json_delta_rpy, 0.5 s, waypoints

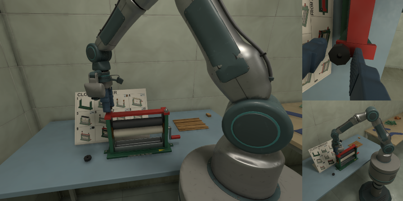R 288 478 234, 1 0 -100, -100 -6 -1, 42. Base. Camera -294 220 481, 94 8 -33, 8 -100 -2

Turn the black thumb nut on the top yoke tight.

{"arm": {"position": {"x": 15.6, "y": -18.8, "z": 0.0}, "rotation": {"roll": 0.0, "pitch": 0.6, "yaw": 66.2}}, "base": {"forward": 0.1, "left": -0.3, "turn_left": 0.0}}
